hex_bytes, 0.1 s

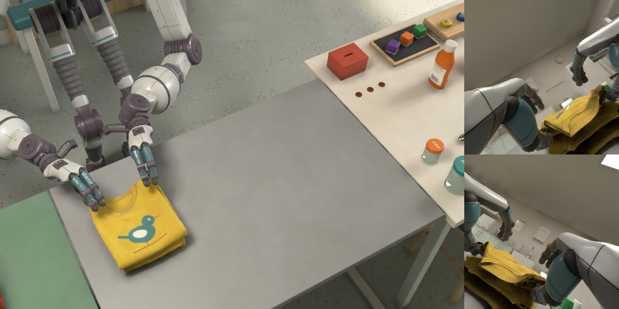R -393 1339 891, 56 57 -60, 40 -82 -41, 56, tips 21 20 153, 30 96 155, 6 96 154. L -251 1338 972, 27 57 -77, -19 82 54, 56, tips 21 -20 153, 30 -96 155, 6 -96 155. Base. Camera 1432, -1 78 62, 100 1 0

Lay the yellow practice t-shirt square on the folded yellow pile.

7F37D57D08008008008638008008008008008008008008007F982B7D0800800800870800800800800800800800800800800800800
